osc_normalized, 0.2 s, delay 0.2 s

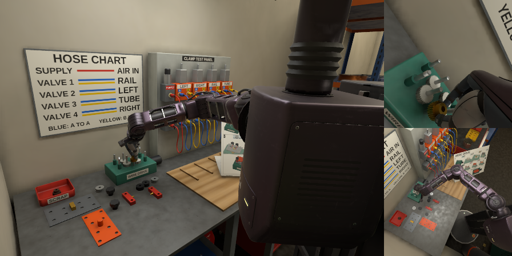R 480 -502 98, -17 -20 -97, 74 -68 1, 6, tips 12 25 104, 13 50 105, 6 38 55, -9 35 49, -18 35 44. Base. Camera 203 325 497, 4 -95 -30, -100 -5 4

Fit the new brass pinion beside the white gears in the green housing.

[0.001, 0.000, -0.031, 0.000, 0.000, 0.000, 1.00, 0.000, 0.000, 0.000, 0.000, 0.000, 0.000, 0.000, 0.000, 0.000, 0.000, 0.000, 0.000, 0.000, 0.000, 0.000, 0.000, 0.000, 0.000]
